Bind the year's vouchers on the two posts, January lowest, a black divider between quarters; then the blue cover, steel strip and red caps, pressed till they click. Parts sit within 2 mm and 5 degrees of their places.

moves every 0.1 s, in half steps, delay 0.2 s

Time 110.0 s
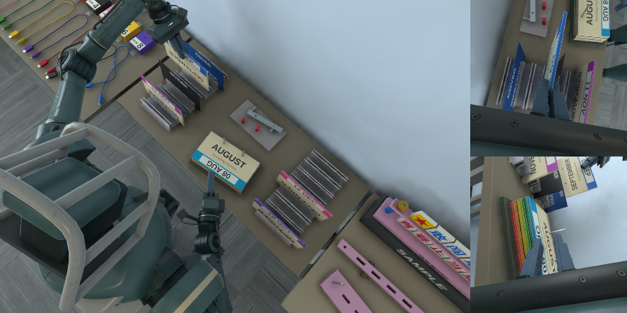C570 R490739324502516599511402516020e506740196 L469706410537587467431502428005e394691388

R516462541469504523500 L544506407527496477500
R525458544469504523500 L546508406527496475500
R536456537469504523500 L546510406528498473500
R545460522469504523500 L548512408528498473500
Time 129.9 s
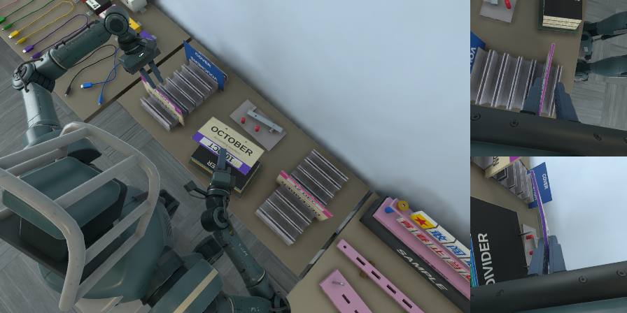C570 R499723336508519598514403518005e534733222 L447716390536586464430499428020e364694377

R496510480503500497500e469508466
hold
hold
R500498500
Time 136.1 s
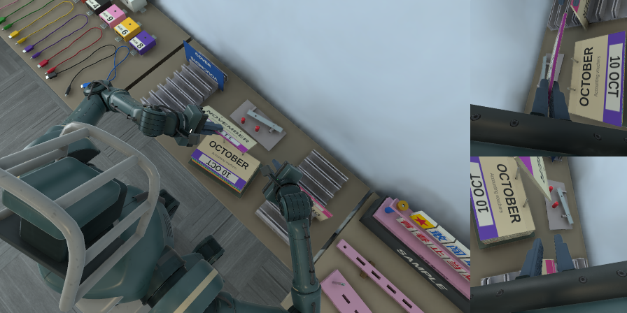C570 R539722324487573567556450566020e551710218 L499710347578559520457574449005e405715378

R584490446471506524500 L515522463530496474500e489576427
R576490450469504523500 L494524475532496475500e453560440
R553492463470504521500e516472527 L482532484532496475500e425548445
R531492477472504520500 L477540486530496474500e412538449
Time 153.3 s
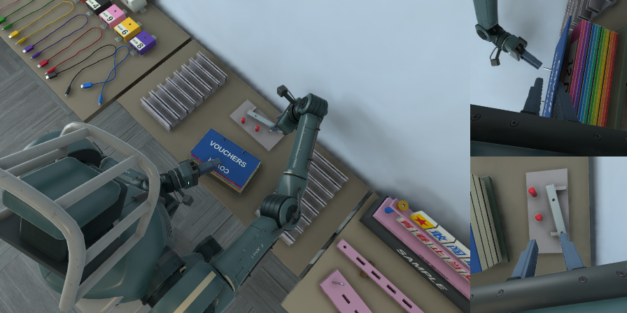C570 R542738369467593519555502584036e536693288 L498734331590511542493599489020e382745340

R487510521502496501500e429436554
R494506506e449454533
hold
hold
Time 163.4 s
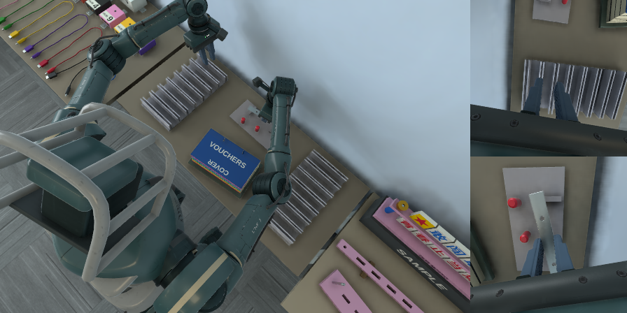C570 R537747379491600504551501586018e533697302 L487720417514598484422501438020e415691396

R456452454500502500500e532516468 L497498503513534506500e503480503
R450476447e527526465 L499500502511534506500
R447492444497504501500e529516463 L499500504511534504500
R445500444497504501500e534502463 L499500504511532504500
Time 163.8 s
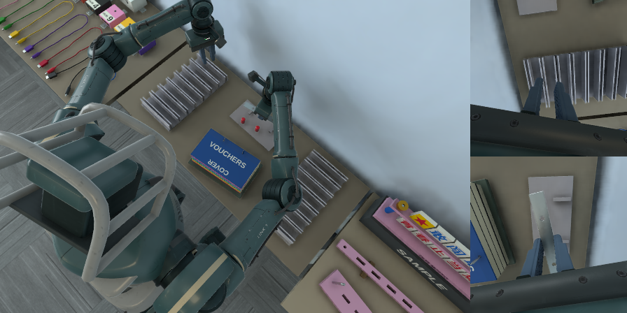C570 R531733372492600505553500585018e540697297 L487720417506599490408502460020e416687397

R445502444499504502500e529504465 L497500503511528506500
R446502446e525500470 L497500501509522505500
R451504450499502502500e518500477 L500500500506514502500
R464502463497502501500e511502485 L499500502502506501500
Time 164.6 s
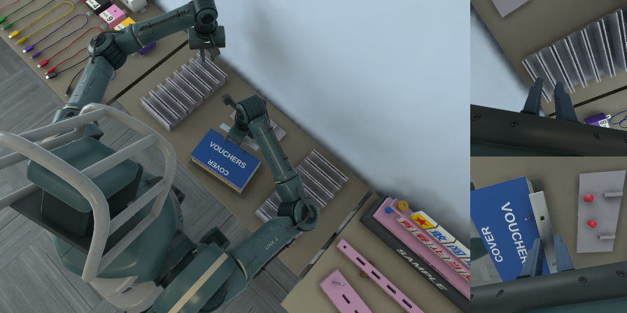C570 R512732352492600504556501583018e549699285 L486720418500600500401500489020e417685397

hold
R496500494
R491500489
R489500484
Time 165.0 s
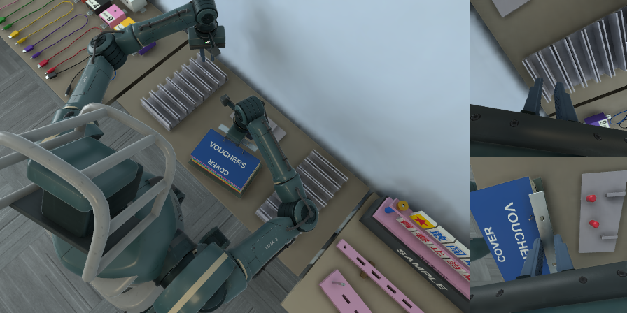C570 R511732351492600504556501583018e549700285 L486720418500600500401500489020e417685397

R487504481e508496490
R489510484498502499500e510490491
R494514492e508490494
R498516499500500500500
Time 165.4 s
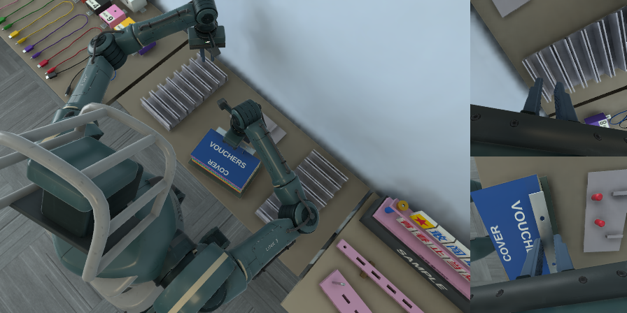C570 R509732348492600504556501583018e550700283 L486720418500600500401500489020e417685397

R500516500 L500500500
R501514498
R500510500
R500506500
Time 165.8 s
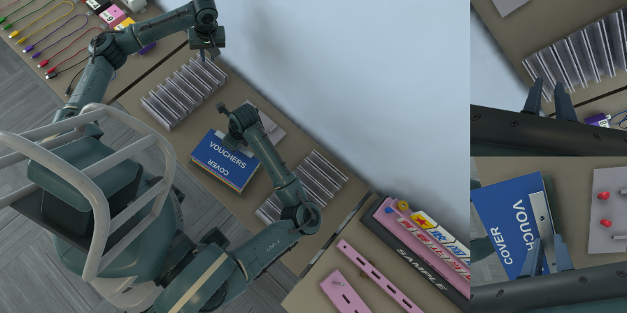C570 R508736347492600504556501583018e551699282 L486720418500600500401500489020e417685397

R500502500
hold
hold
R500504500
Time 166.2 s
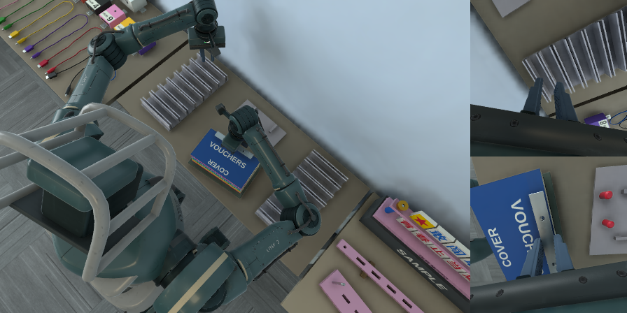C570 R508737347492600504556501583018e551700282 L486720418500600500401500489020e417685397

R500510500
R500514500
R500514500500500500513
hold
hold
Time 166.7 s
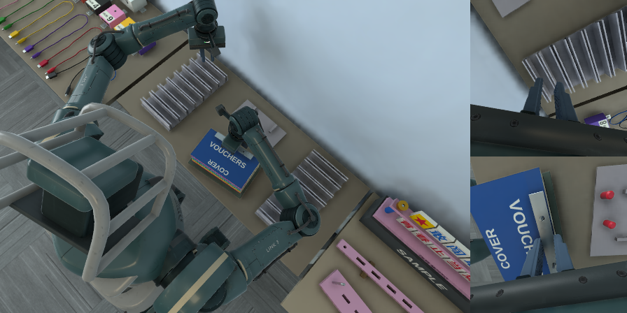C570 R508739347492600504556501583018e551701282 L486720418500600500401500489020e417685397

hold
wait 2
R500498500 L501500498500500500513
R500490500 L507502492
R500476500 L515504480e504494499
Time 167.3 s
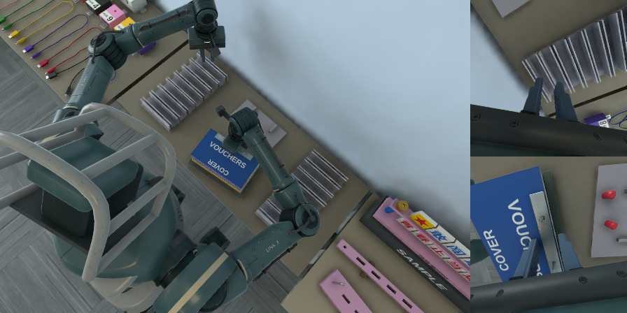C570 R508740347492600504556501583031e551702281 L486720418500600500401500489020e417685397

R500454500 L529508463e515490499
R501440498 L540510450e527496496
R513444487e516460497 L548512438
R527458475e530456474 L551512435
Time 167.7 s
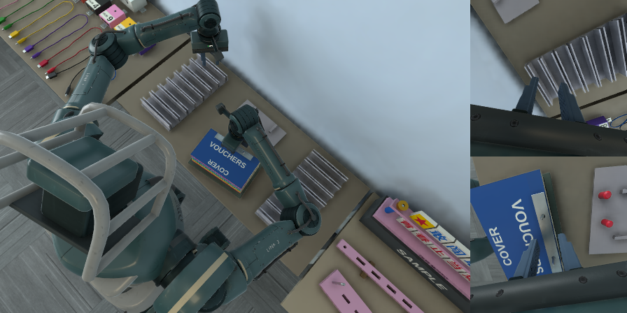C570 R508735347492600504556501583031e551699282 L490721414500600500401500489033e419684397

R546470456e540456450 L552514433
R561480443500500500500e545460429 L552516433
R570482435e540474419 L552514433
R574480432e533486414 L552514433
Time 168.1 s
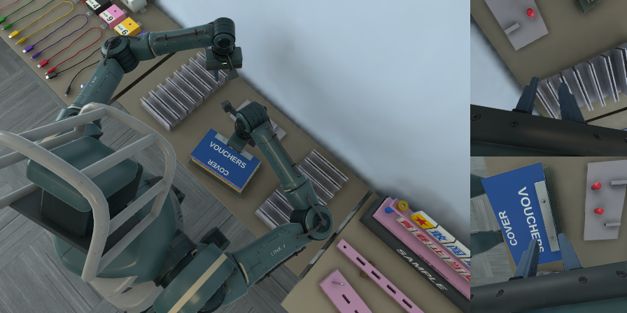C570 R514725341492600504556501583031e557690277 L501724400500600500401500489033e428685395

R572482431500500500500e527490412 L549516436
R574482432 L545522441
R574480432 L536536455
R573480434 L524552472
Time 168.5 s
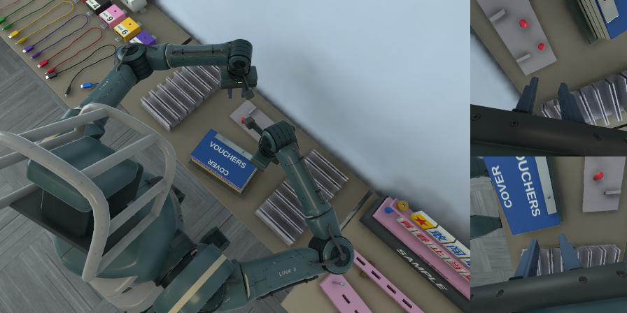C570 R530721327492600504556501583031e565686259 L512727386500600500401500489033e438688391

R570482435 L511564487
R562484441 L503564497
R547488455 L500552500
R530494472 L498534499
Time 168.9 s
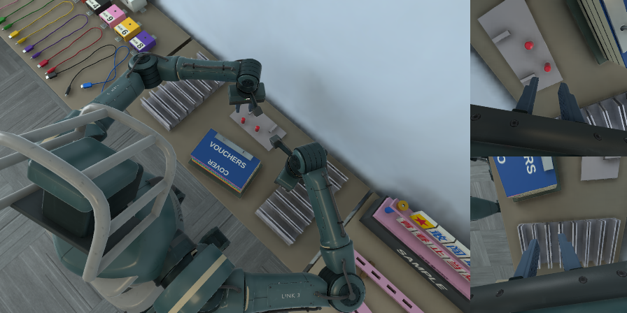C570 R546717313492600504556501583031e567684240 L517738379500600500401500489033e443693387

R515498488 L500516500
hold
hold
hold
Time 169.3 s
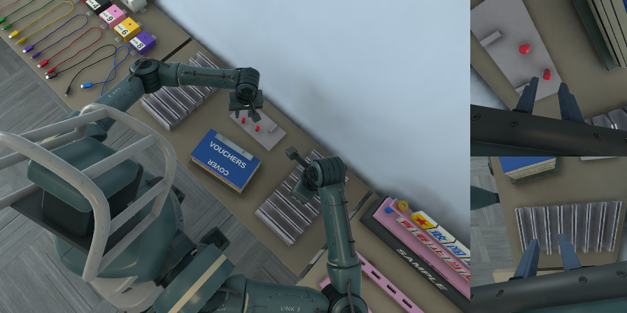C570 R553715306492600504556501583031e566683232 L517746379500600500401500489033e443697386

L500508500498502499500
L501518498
L501532498
L500540500
L500534500e499508496
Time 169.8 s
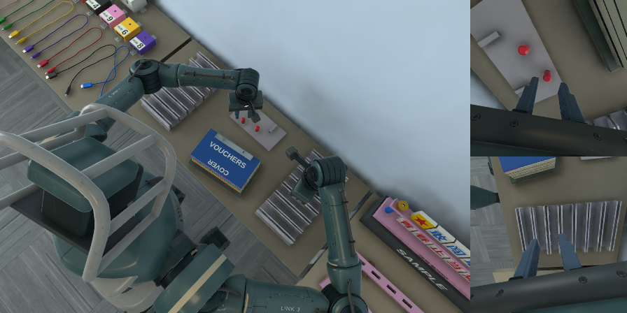C570 R553715306492600504556501583031e566683232 L517748379500600499401500490033e443698386

L502524501
hold
hold
L499500502
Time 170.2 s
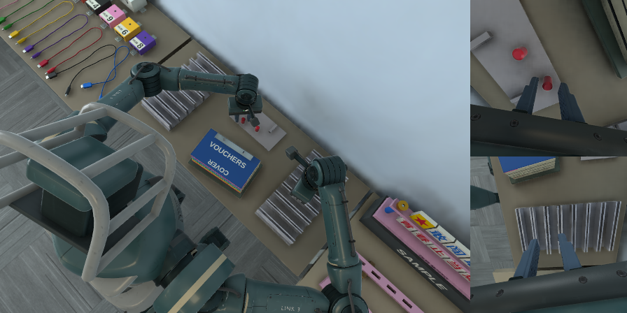C570 R553715306492600504556501583031e566682232 L518755379500600499401500490033e443700385

L497500501500500500467
hold
hold
hold
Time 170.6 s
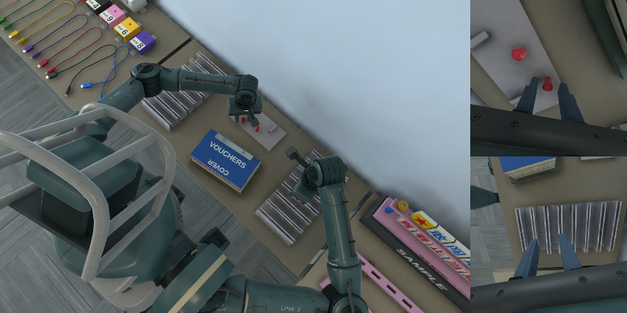C570 R553715306492600504556501583031e566682232 L517755379500600499401500490028e442700385

hold
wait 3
L500490500
L500476500
L502452501
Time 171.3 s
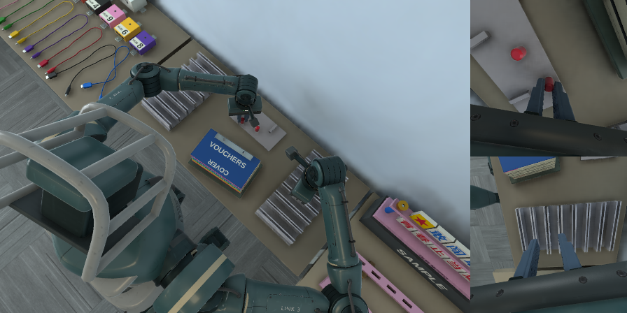C570 R553715306492600504556501583031e566682232 L517755379500600499401500490014e442700385

L501434498
L499424496
L494422492
L486424478e496466511
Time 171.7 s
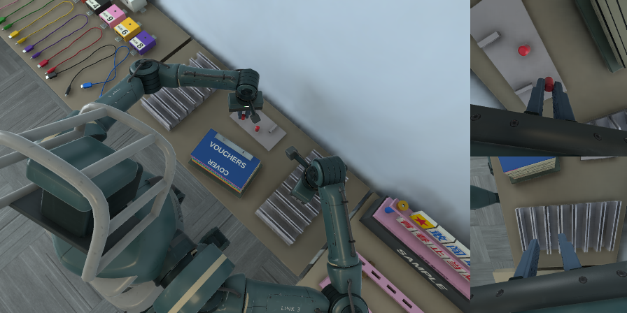C570 R553715306492600504556501583031e566682232 L517746379500600499401500490014e443697386

L478434465e492470512
L468454451e487468515
L462476443e483478513
L462490439e481480513
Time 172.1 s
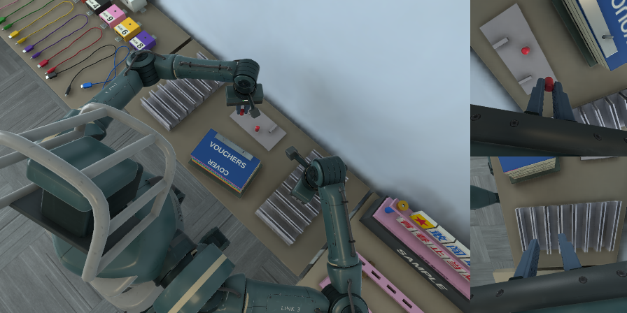C570 R553715306492600504556501583031e566682232 L515730374500600499400500490014e442690388

L462498439e486480510
L461502440
L465500448
L475500462
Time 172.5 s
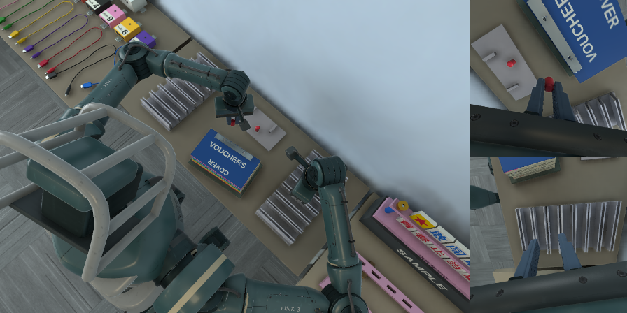C570 R553715306492600504556501583031e566683232 L506727361500600499400500490014e438685391

L485500476
L494500487
hold
L500500500500498500500
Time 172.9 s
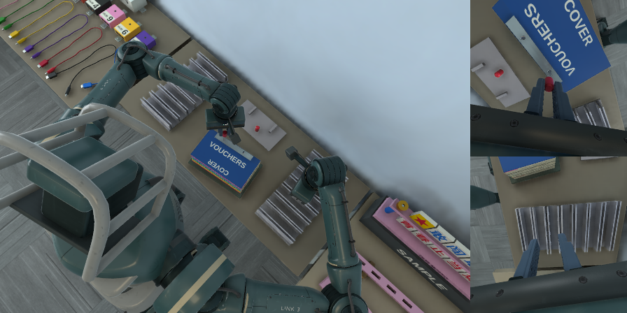C570 R553715306492600504556501583031e566683232 L500727353500600499401500490014e437686391

hold
hold
L500504500500502500500
L502508501
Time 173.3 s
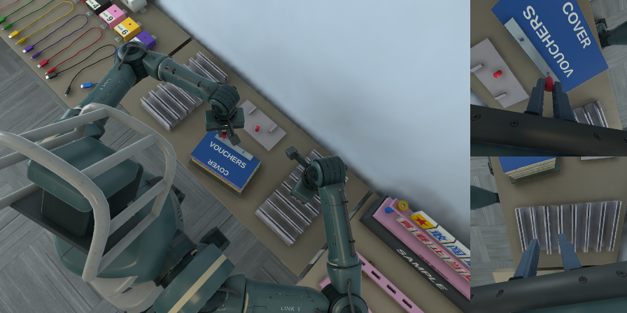C570 R553715306492600504556501583031e566683232 L500727352500600499401500489014e437686391

L502514501
L503518499
L500520500502500501500
L500520500
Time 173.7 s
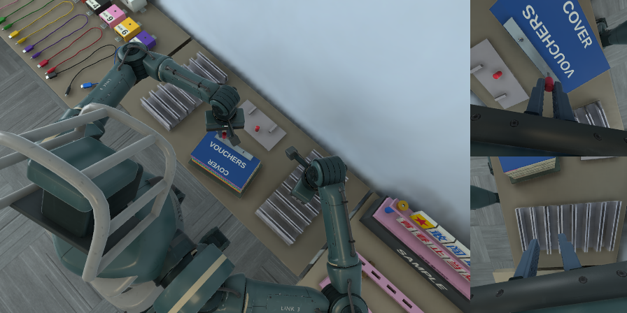C570 R553715306492600504556501583031e566683232 L500728352500600499401500490014e437687391

L500518500
L500518500
L500520500
L500520500
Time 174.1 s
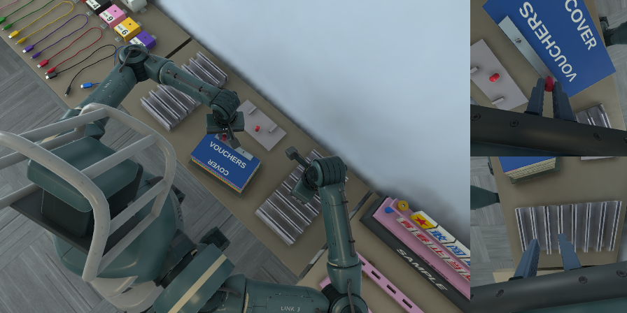C570 R553715306492600504556501583031e566683232 L500732352499600500401499490014e437689391

L500518500
L500524500
L500530500
L500532500
